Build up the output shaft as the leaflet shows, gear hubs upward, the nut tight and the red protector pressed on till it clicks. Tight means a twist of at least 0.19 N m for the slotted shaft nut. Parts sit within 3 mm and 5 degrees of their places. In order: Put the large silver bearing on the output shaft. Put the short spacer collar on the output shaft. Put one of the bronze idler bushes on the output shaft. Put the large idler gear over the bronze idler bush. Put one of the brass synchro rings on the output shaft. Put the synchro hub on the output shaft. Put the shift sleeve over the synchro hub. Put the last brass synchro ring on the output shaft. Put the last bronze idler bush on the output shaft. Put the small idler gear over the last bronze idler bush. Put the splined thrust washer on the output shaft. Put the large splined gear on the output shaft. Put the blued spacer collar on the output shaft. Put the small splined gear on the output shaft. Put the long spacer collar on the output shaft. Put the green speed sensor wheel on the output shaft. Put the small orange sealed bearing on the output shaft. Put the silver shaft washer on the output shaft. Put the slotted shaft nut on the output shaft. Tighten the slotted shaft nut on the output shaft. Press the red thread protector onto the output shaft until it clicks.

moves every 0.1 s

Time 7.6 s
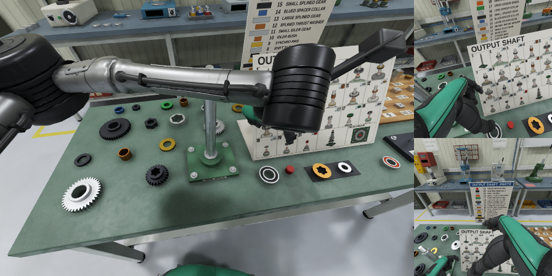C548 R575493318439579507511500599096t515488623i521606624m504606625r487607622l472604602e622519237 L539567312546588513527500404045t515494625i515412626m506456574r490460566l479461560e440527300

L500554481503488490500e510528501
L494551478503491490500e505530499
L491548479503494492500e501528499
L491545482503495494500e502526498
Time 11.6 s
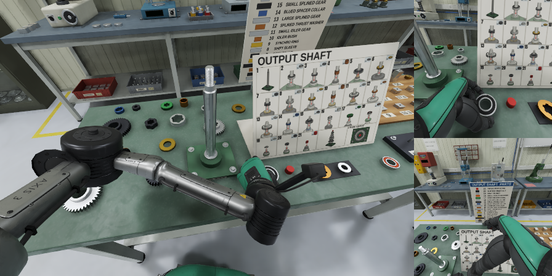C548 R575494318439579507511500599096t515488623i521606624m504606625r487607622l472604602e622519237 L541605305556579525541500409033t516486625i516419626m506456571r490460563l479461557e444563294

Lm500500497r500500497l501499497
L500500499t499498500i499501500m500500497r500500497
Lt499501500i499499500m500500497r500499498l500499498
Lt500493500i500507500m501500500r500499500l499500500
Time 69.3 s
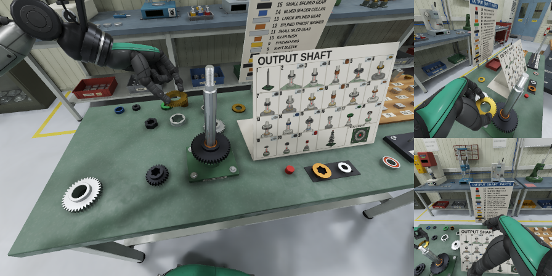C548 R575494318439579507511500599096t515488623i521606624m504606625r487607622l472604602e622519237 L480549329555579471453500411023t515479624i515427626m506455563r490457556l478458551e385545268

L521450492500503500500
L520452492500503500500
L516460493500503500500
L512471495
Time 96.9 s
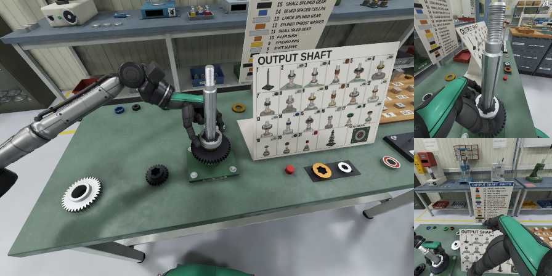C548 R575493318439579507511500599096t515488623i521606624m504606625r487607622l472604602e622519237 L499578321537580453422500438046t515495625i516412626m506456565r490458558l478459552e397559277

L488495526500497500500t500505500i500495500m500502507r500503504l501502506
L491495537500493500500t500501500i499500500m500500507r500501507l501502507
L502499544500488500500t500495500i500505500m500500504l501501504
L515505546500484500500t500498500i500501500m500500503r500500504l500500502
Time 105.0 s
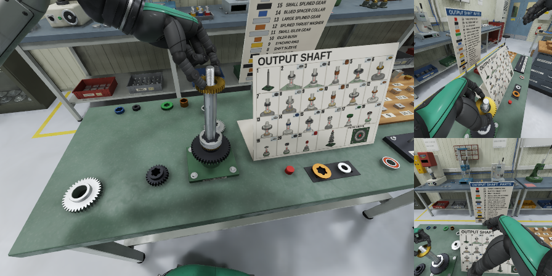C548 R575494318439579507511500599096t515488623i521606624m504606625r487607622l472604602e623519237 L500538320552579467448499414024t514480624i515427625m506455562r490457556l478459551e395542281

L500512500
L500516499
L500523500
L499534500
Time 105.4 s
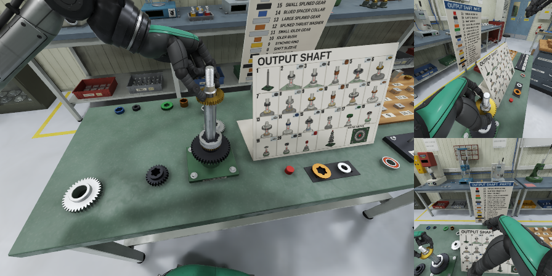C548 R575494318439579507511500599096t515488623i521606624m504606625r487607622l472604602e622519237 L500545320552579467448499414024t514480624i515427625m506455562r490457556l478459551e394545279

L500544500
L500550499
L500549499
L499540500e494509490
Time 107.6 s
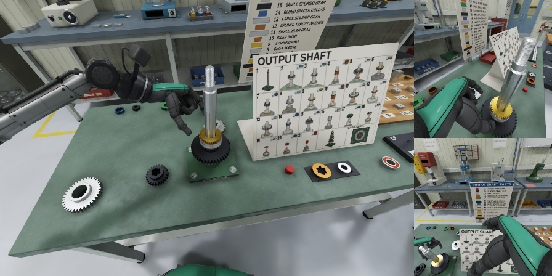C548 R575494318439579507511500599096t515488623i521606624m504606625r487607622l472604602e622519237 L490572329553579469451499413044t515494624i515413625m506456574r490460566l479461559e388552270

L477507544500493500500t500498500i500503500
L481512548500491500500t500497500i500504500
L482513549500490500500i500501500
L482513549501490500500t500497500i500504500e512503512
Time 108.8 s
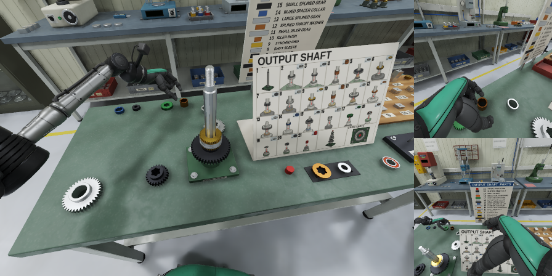C548 R575494318439579507511500599096t515488623i521606624m504606625r487607622l472604602e622519237 L468588388561578489484499401031t515485624i515422625m506456574r490460566l478461559e409556287

L490525531501493500500t500499500i500501500m499500500
L494525518
L497519508501498501500m500500501
L500510502i500499500
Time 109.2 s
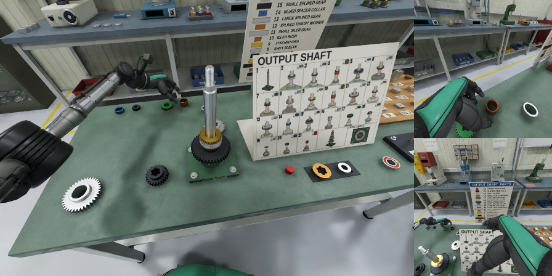C548 R575494318439579507511500599096t515488623i521606624m504606625r487607622l472604602e622519237 L466597395561579493489499401030t515485624i515423625m506457574r490460566l478461559e418558291

L500503501
hold
hold
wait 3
L504503499t500502500i500497500
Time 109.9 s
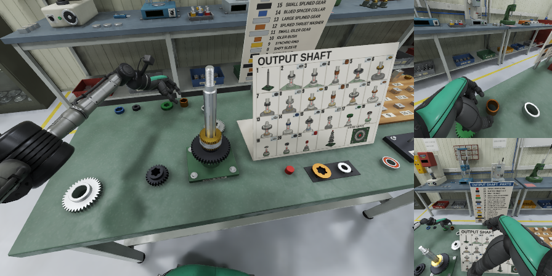C548 R575494318439579507511500599096t515488623i521606624m504606625r487607622l472604602e622519237 L466598395561579493489500401030t515485624i515422625m506456574r490460566l478461559e418558291

L509506499
L514510498i500498500
L514512498
L509513499
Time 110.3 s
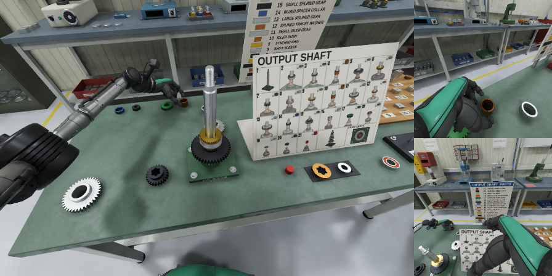C548 R575494318439579507511500599096t515488623i521606624m504606625r487607622l472604602e622519237 L471601394561579493489500401033t515486624i515420625m506456574r490460566l478461559e420560291

L504510500
L501506500
hold
hold
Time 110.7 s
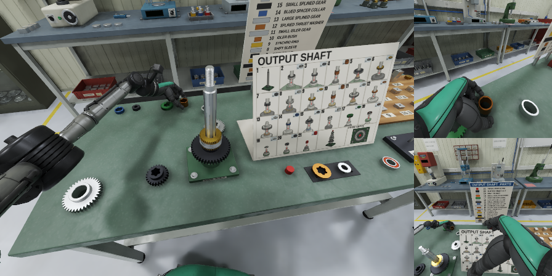C548 R575494318439579507511500599096t515488623i521606624m504606625r487607622l472604602e622519237 L472604394561579493489500401033t515486624i515420625m506456574r490460566l478461559e421561291

Lt500497500i500503500
Lt500494500i500505500
Li500505500
Lt500496500i500505500
Lt500496500i500505500
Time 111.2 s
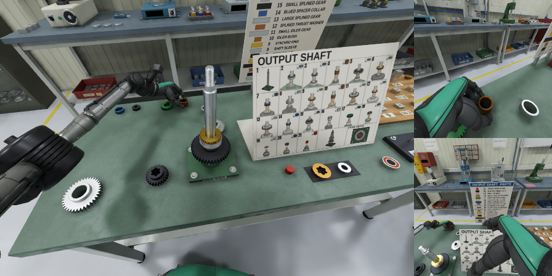C548 R575494318439579507511500599096t515488623i521606624m504606625r487607622l472604602e622519237 L472604394561579493489500401025t515481624i515425625m506456574r490460566l478461559e421561291

Lt500496500i500505500
Lt500496500i500504500
Lt500496500i500505500
Lt500499500i500499500
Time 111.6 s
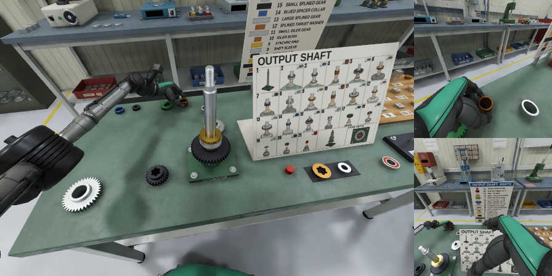C548 R575494318439579507511500599096t515488623i521606624m504606625r487607622l472604602e622519237 L472604394561579493489500401019t515477625i515429626m506456574r490460566l478461559e421561291

Lt501492498i501508498m500500499r500500499l500500499
Lt501484496i502516496m500500497r500500497l501500497
Lt502478493i503523493
Lm500500497r500500497l501499497
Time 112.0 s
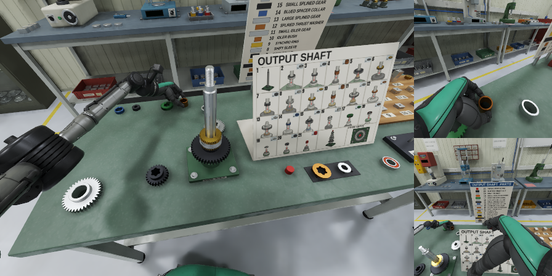C548 R575494318439579507511500599096t515488623i521606624m504606625r487607622l472604602e622519237 L472604394561579493489500401016t515475624i516431625m506456572r490460563l479461557e421561291

Lt502478493i503522493m500500497r500500497
Lt502478494m500500497l500500498
Lm500500497r500500497l500500498
hold
Lm500500497r500499497l500499498
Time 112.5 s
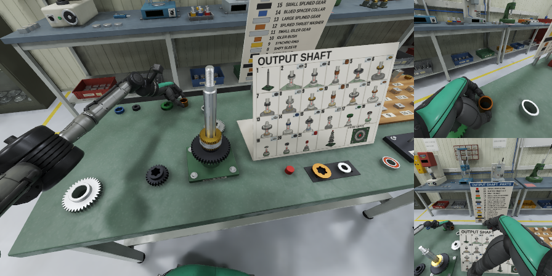C548 R575494318439579507511500599096t515488623i521606624m504606625r487607622l472604602e622519237 L472604394561579493489500401016t515475624i516431625m506456567r490460559l479460554e421561291

L500494499
L500485499m500500497l500499498e492493500
L501474496r499499499e485490498
L504463489500502500500e479489495
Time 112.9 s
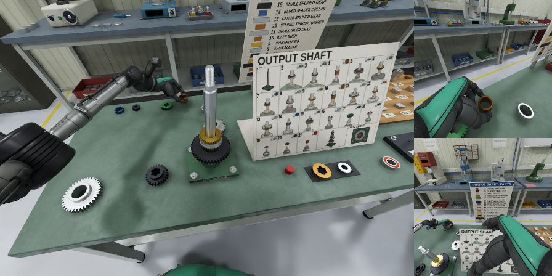C548 R575494318439579507511500599096t515488623i521606624m504606625r487607622l472604602e622519237 L472597393561579493489500401016t515475624i516431625m506456564r490458557l478459551e418558291

L506458479500504500500m500499498r499499499e473490491
L509457469500506500500
L511459462500507500500
L512459460500508500500
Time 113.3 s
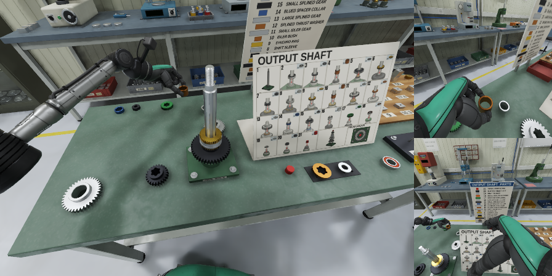C548 R575493318439579507511500599096t515488623i521606624m504606625r487607622l472604602e622519237 L476581381560579489482500402017t515475624i516431625m506455562r490458556l478459551e407555286

L512460460500508499500
L512460460500508499500
L513460460499508500500
L513459460499508500500
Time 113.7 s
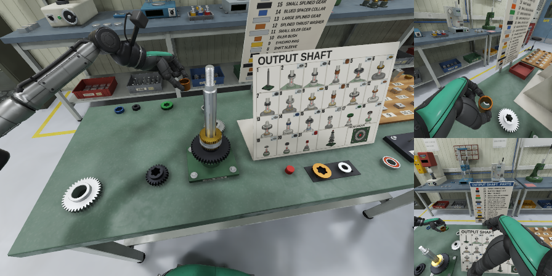C548 R575493318439579507511500599096t515488623i521606624m504606625r487607622l472604602e622519237 L481565364559579483472500404017t515475624i516431625m506455562r490458556l478459551e399551282

L513460460499508500500e488485494
L512460460500508500500
L512459460500508500500
L512459460499508499500
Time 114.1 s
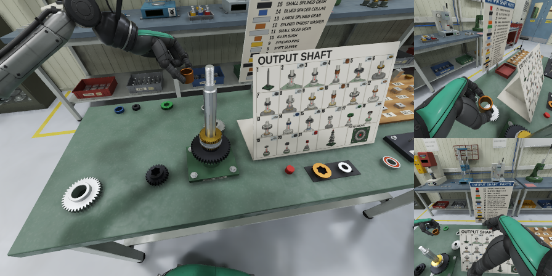C548 R575493318439579507511500599096t515488623i521606624m504606625r487607622l472604602e622519237 L486549348557579478463501407017t515475624i516431625m506455562r490458556l478459551e394545279

L512459461499508499500
L512460461500508500500
L512461461500508500500
L511463463500507500500
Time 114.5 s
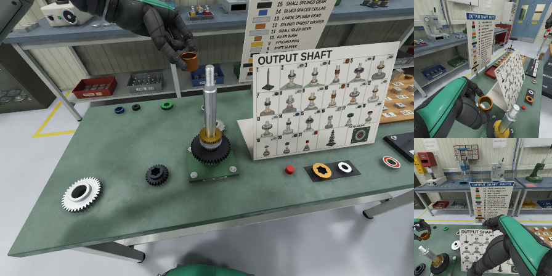C548 R575493318439579507511500599096t515488623i521606624m504606625r487607622l472604602e622519237 L490534332554579472453500412017t515475624i516431625m506455562r490458556l478459551e393541279

L510469469499506500500
L507476478499505500500
L504486487
hold
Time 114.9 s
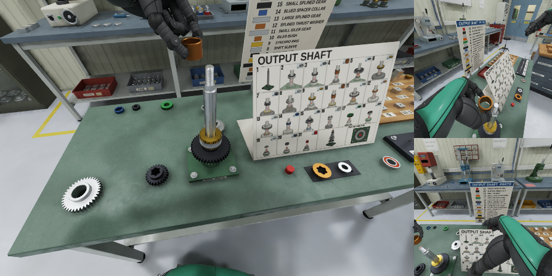C548 R575493318439579507511500599096t515488623i521606624m504606625r487607622l472604602e622519237 L493525324553579468449500414017t515475624i516431625m506455562r490458556l478459551e395538281

hold
L500499500
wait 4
L507500496e501497501
L515502492e503497503
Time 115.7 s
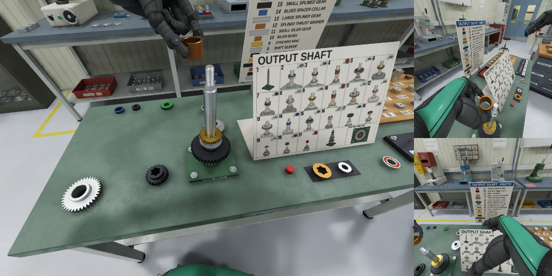C548 R575493318439579507511500599096t515488623i521606624m504606625r487607622l472604602e622519237 L493525323553579468449500414017t515475624i516431625m506455562r490458556l478459551e395537281

L519509489
L518518490
L511526493
L504529497
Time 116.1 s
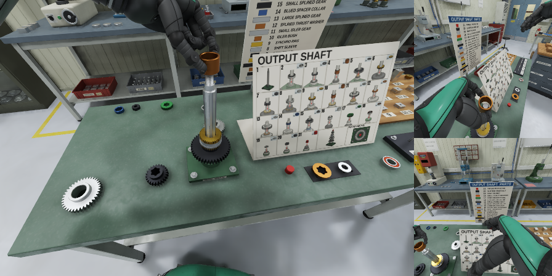C548 R575493318439579507511500599096t515488623i521606624m504606625r487607622l472604602e622519237 L500532319553579468448500414017t515475624i516431625m506455562r490458556l478459551e396539282

L499524500500500500500
L499516500
L500511500
L500511499
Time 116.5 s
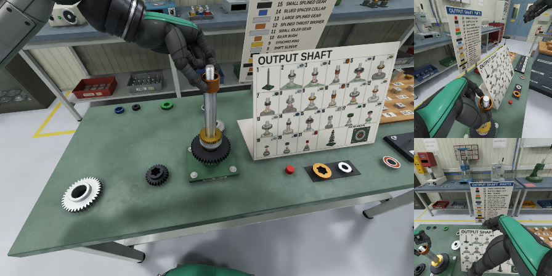C548 R575493318439579507511500599096t515488623i521606624m504606625r487607622l472604602e622519237 L500540320553579468448500414017t515475624i516431625m506455562r490458556l478459551e394542280

L500516499
L500523500
L500534500
L500542500
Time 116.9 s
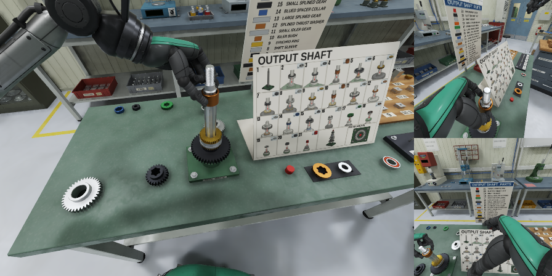C548 R575493318439579507511500599096t515488623i521606624m504606625r487607622l472604602e622519237 L500549320553579468448500414017t515475624i516431625m506455562r490458556l478459551e392546277

L500547500e493512488
L500545500e493510489
L500536500
L500526500
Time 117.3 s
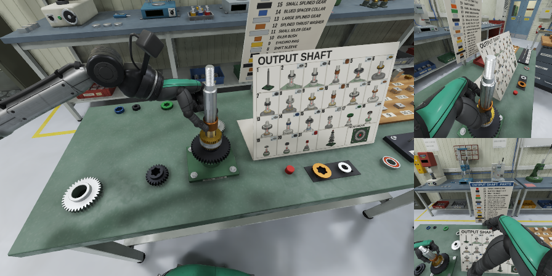C548 R575493318439579507511500599096t515488623i521606624m504606625r487607622l472604602e622519237 L500567320553579468448500414017t515475624i516431625m506455562r490458556l478459551e390550273

L500517500
L500511499
L500506499
hold
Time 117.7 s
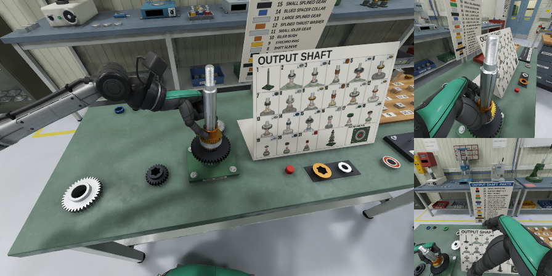C548 R575493318439579507511500599096t515488623i521606624m504606625r487607622l472604602e622519237 L500572320553579468448500414017t515475624i516431625m506455562r490458556l478459551e389552272

L500501500
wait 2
Lt502489497i501511497
L500500500t499500500i500501500
Lt500501500i500499500
Lt500501500i500499500
L500499499t500501500i500498500
L499498500t500502500i500498500
L493497504t500509500i500491500m500501504r500500503l500501502
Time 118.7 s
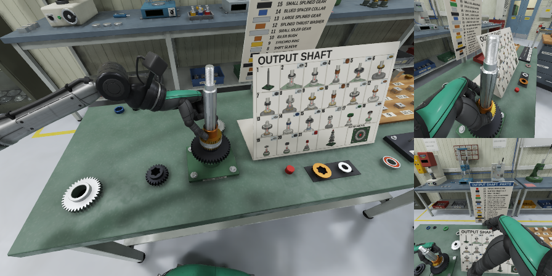C548 R575493318439579507511500599096t515488623i521606624m504606625r487607622l472604602e622519237 L500572319553579468448500414021t516478624i516428625m506455562r490458556l478459551e389552272

L484496508t500504500i500496500m500501507r500501504
L471495510500502500500t500507500i500493500m500501508l501502505
L460495509501505500500t499502500i499498500m500500506r500501506l501501503
L453500500501510499500t499506500i499495500m500500504
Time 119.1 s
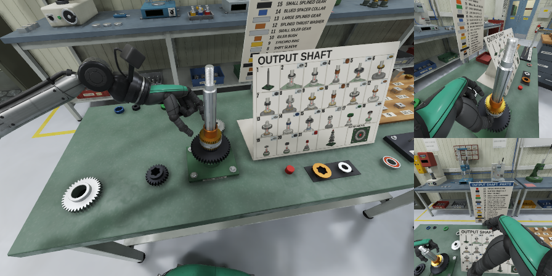C548 R575493318439579507511500599096t515488623i521606624m504606625r487607622l472604602e622519237 L489570323552579467446500416032t515485624i515420625m506457571r490459562l479461556e385550267

L450506491502514499500t500502500i500499500m500500503r500501504l500500502
L449511485502516498500t500505500i500495500r500500502
L449512484502516498500t500502500i500498500l500500502
L449512483501516498500t500505500i500495500l500500502
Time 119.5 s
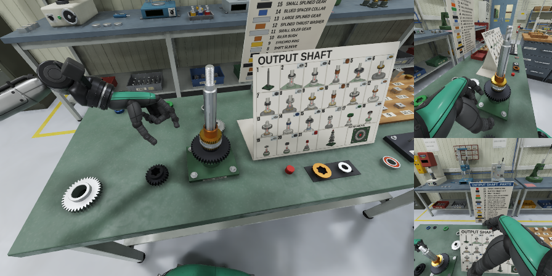C548 R575493318439579507511500599096t515488623i521606624m504606625r487607622l472604602e622519237 L469574318547579460431504428038t515490624i515416625m506457574r490460566l478461558e377545255

L449511483501516498500t500502500i500498500
L449512483501517498500t500505500i500495500l501500501
L449512483501517498500t500502500i500498500
L449512483501517498500t500505500i500495500
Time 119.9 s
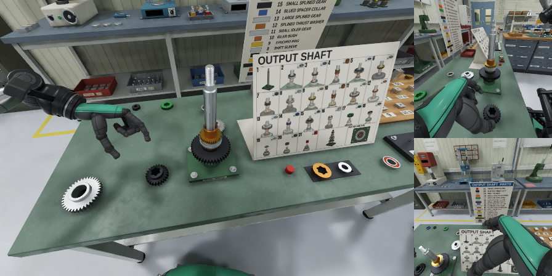C548 R575493318439579507511500599096t515488623i521606624m504606625r487607622l472604602e622519237 L448579311539579452417508445045t515494625i515412625m506457574r490460566l479461559e374540247

L449512483501517498500t500503500i500498500
L449513483500517498500t500505500i500495500
L449513483500516498500t500503500i500497500
L450514484500516498500t500505500i500496500
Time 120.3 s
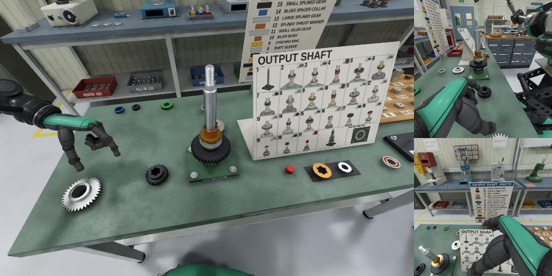C548 R575493318439579507511500599096t515488623i521606624m504606625r487607622l472604602e622519237 L427584305531578446407512465052t515499625i515407625m506457574r490460566l479461559e373537244

L453516485500515499500t500503500
L460521486500514499500t500503500i500497500
L468525488500511499500t500502500
L480525493499507500500
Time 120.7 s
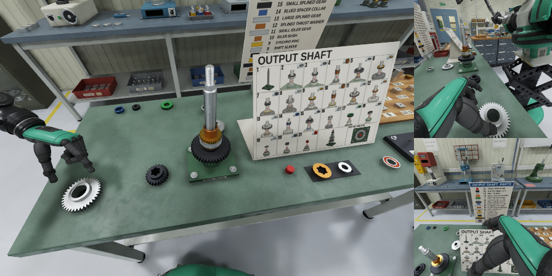C548 R575493318439579507511500599096t515488623i521606624m504606625r487607622l472604602e622519237 L410591299523579443403515482058t515503625i515403625m506457574r490460566l479461559e373540245

L491521497
L498512499
L500505499500501500500
hold
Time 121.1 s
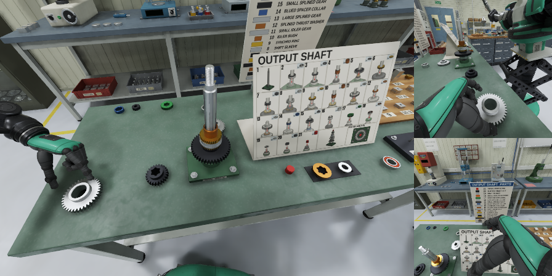C548 R575493318439579507511500599096t515488623i521606624m504606625r487607622l472604602e622519237 L407597298521578441402515485058t515504625i515403625m506457574r490460566l479461559e374542246

L500500500
hold
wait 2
L501503494t500502500i500497500
L502506489
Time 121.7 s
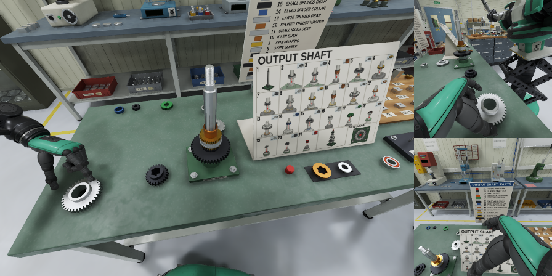C548 R575493318439579507511500599096t515488623i521606624m504606625r487607622l472604602e622519237 L408598297521578441402515485061t515505624i515401625m506457574r490460566l479461559e374542246

L502511486t500502500
L502513488
L501513492
L500511497
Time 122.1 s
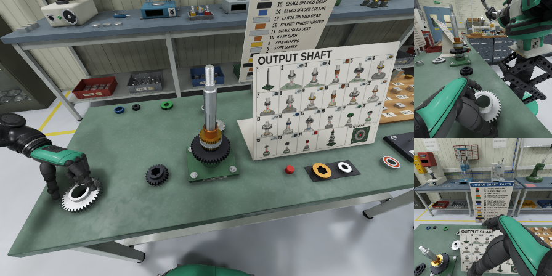C548 R575493318439579507511500599096t515488623i521606624m504606625r487607622l472604602e622519237 L408603293521578441402515485063t515506624i515400625m506457574r490460566l479461559e373540244

L500507500
L500503500
hold
Lt499498500i500503500
Lt499495500i500505500
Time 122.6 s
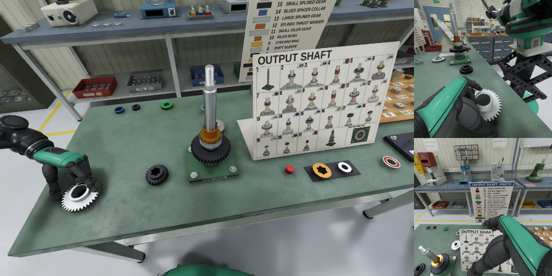C548 R575493318439579507511500599096t515488623i521606624m504606625r487607622l472604602e622519237 L408604293521578441402515485061t516506624i515402626m506457574r490460566l479461559e373541244

Li500505500
Lt499495500i500505500
Lt499495500i500505500
Lt499495500i500505500
Lt499495500i500505500
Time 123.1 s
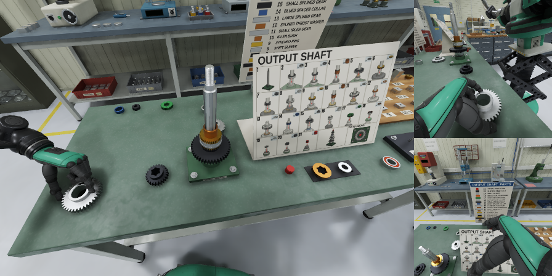C548 R575493318439579507511500599096t515488623i521606624m504606625r487607622l472604602e622519237 L408604293521578441402515485050t516499624i515410625m506457574r490460566l479461559e373541244

Lt499495500i500499500
Lt499495500i500499500
Lt500495500
Lt500495500
Lt500492500i500509500
Lt501476498i502525499m500500498r500500498l500500498
Lt502461493i503539494m500500497r500500497
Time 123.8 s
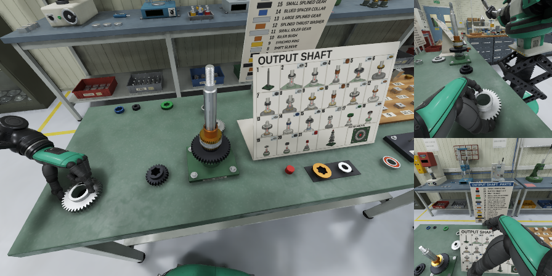C548 R575493318439579507511500599096t515488623i521606624m504606625r487607622l472604602e622519237 L408604293521578441402515485044t515493624i515411625m506457573r490460565l479461559e373541244

Lt503458491i504542492m500500497l501500497
Lt503456490i504543491m500500497r500500497
Lm500500497r500500497l501499498
Lm500500497l500500498
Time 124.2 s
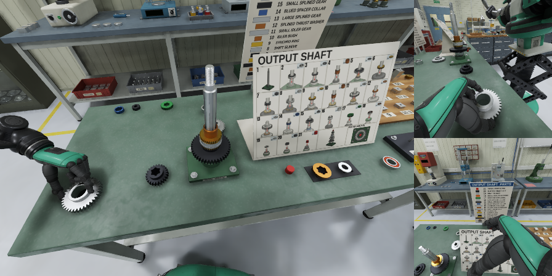C548 R575493318439579507511500599096t515488623i521606624m504606625r487607622l472604602e622519237 L408604293521578441402515485043t516492625i516412626m506457569r490460562l479460556e373541244

Lm500500497r500500497l500500498
hold
Lm500500497r500499497l500499498
hold
L500498500
L500495500t503457489m500499498r500499498l500499499
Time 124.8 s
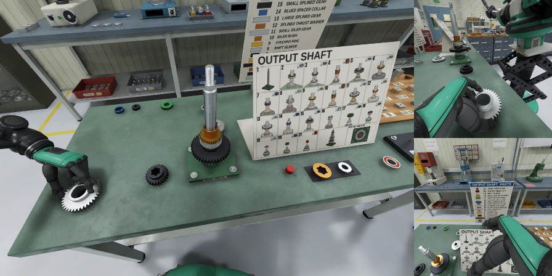C548 R575493318439579507511500599096t515488623i521606624m504606625r487607622l472604602e622519237 L408604293521578441402515485042t515492625i516412626m506457564r490459558l478459552e373541244

L500491500
L500486500
L502479501t505457489r500498499l500499499
L506471502
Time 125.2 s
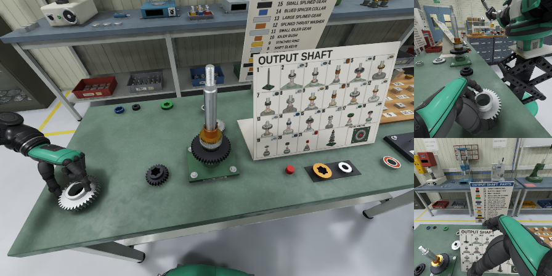C548 R575493318439579507511500599096t515488623i521606624m504606625r487607622l472604602e622519237 L408600293521578441402515485043t514492624i516412626m506456563r490458556l478458551e373539243

L514467506500499499500
L525467511500498499500
L535468515500497500500
L541466518500496500500
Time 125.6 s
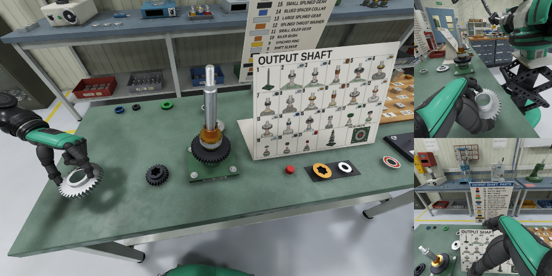C548 R575493318439579507511500599096t515488623i521606624m504606625r487607622l472604602e622519237 L417587297522578442403515483043t514492624i516412626m506456563r490457556l478458551e373537243

L542465519500495499500t506457489m500499500e504507513
L542464519500493499500
L541463520500491499500
L540464520500489500500
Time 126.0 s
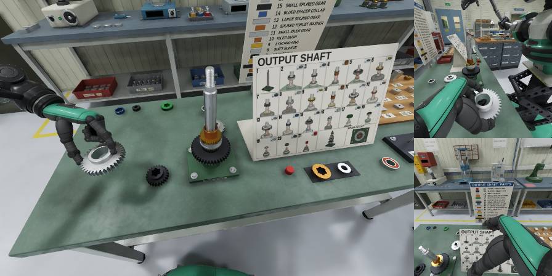C548 R575494318439579507511500599096t515488623i521606624m504606625r487607622l472604602e622519237 L435574305527578443404515474043t515492624i516412626m506455563r490457556l478458551e375541249

L539462521500488500500
L538461521501485499500
L538461520501484499500
L538460519501485499500
